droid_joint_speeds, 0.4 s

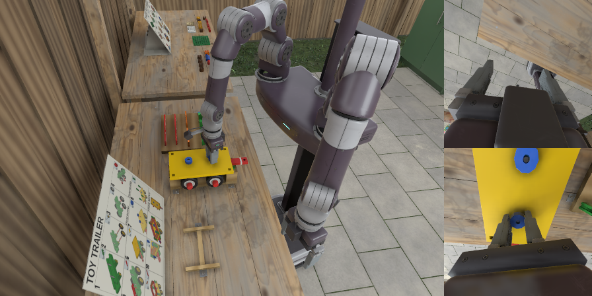R joints -23 27 49 90 -1 13 -158, 367 -61 890, 0 0 -100, 3 -100 0, 28. L joints 41 29 17 114 0 19 -40, 319 412 981, 0 0 -100, 1 -100 0, 94. Torso joints 802. Base. Camera 673 668 1693, -31 -65 -69, -91 41 3

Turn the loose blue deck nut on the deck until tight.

[0.00, 0.00, 0.01, -0.01, 0.00, 0.01, 0.80, 1.00, 0.00, 0.00, 0.00, 0.00, 0.00, 0.00, 0.00, 0.00, 0.000, 0.000, 0.000, 0.000]
